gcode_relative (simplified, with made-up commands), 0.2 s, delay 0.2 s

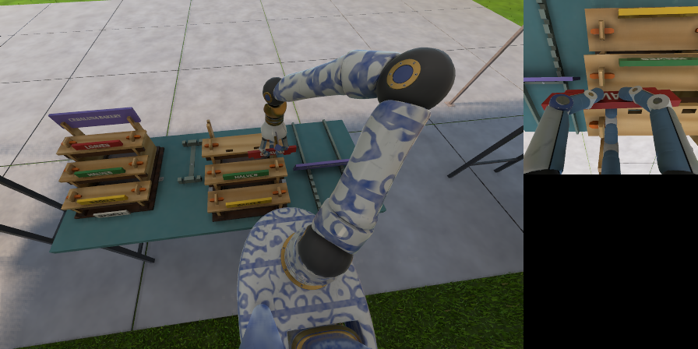R 414 45 253, -2 0 -100, 51 86 -1, 21, tips 0 -20 147, 19 11 147, -11 7 149. Base. Head -7 60. Camera -62 143 847, 53 -6 -85, -12 -99 -1

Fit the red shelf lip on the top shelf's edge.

G91 G1 X17.7 Y39.2 Z-4.0 A-0.7 B1.0 C0.5 S5.6
